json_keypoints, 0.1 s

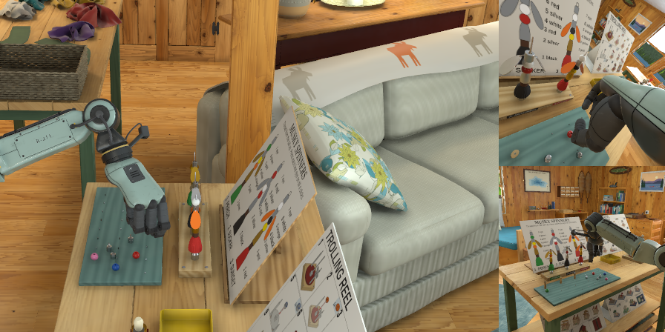R 646 -195 960, 1 -1 -100, 29 -96 1, 13, tips 22 34 129, 23 79 130, 8 52 89, -13 48 79. Camera 200 -1578 1865, 39 80 -45, 91 -42 5
{"arm": {"points": [644.5, -193.3, 1079.9, 640.9, -178.8, 959.7, 650.6, -210.3, 960.2], "thumb": [22.1, 33.6, 128.8], "index": [23.3, 78.8, 130.4], "middle": [8.2, 52.3, 89.2], "ring": [-13.2, 48.2, 79.3]}}

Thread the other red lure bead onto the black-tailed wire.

{"arm": {"points": [629.6, -183.4, 1058.8, 626.1, -166.7, 938.9, 632.5, -199.2, 938.8], "thumb": [22.1, 33.3, 128.8], "index": [23.1, 78.6, 130.9], "middle": [8.2, 52.4, 89.0], "ring": [-13.2, 48.2, 79.4]}}
